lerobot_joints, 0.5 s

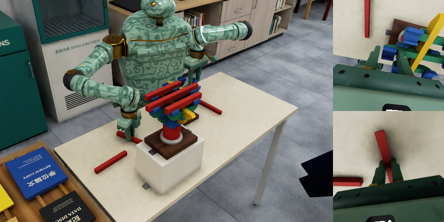R joints 94 53 -77 97 -136 116 147, 561 -301 815, -1 -1 -100, -61 79 0, 15. L joints 130 21 -90 102 -105 115 63, 468 44 985, -2 0 -100, 33 -95 -1, 40. Torso joints 172. Base. Camera 1509 -569 1642, -74 34 -57, 40 92 3
{"right_j1.pos": 94.3, "right_j2.pos": 52.9, "right_j3.pos": -76.9, "right_j4.pos": 96.7, "right_j5.pos": -135.8, "right_j6.pos": 115.9, "right_j7.pos": 146.7, "right_grip.pos": 14, "left_j1.pos": 129.8, "left_j2.pos": 20.5, "left_j3.pos": -90.1, "left_j4.pos": 101.6, "left_j5.pos": -104.5, "left_j6.pos": 114.7, "left_j7.pos": 62.8, "left_grip.pos": 36, "t1.pos": 172.0, "forward.pos": 0.0, "left.pos": 0.0, "turn_left.pos": 0.0}

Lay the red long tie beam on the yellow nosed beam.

{"right_j1.pos": 98.1, "right_j2.pos": 53.0, "right_j3.pos": -77.3, "right_j4.pos": 97.0, "right_j5.pos": -135.3, "right_j6.pos": 119.4, "right_j7.pos": 144.2, "right_grip.pos": 0, "left_j1.pos": 132.7, "left_j2.pos": 21.4, "left_j3.pos": -89.9, "left_j4.pos": 100.0, "left_j5.pos": -103.1, "left_j6.pos": 117.2, "left_j7.pos": 59.5, "left_grip.pos": 30, "t1.pos": 172.1, "forward.pos": -0.1, "left.pos": 0.1, "turn_left.pos": 0.0}
